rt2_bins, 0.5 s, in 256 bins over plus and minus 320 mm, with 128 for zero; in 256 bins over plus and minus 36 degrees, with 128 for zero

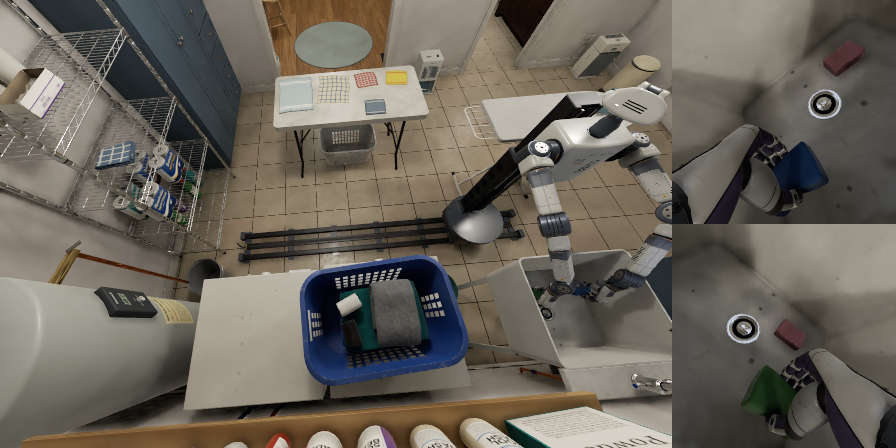R 662 -116 687, -36 0 -93, 93 0 -36, 42, tips 16 14 125, 21 71 126, 4 71 126, -12 67 122, -28 67 110. L 662 144 689, -36 0 -93, -93 1 36, 40, tips 16 -14 125, 21 -69 126, 4 -68 126, -13 -64 122, -28 -64 109. Base. Camera 712 -1167 2010, -40 0 -92, 8 100 -4

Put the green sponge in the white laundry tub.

0 128 128 112 128 128 128 183 128 128 128 128 128 128 128 128 128 128 128 128 128 128 128 128 128 111 128 128 128 189 128 128 128 128 128 128 128 128 128 128 128 128 128 128 128 128 128 128
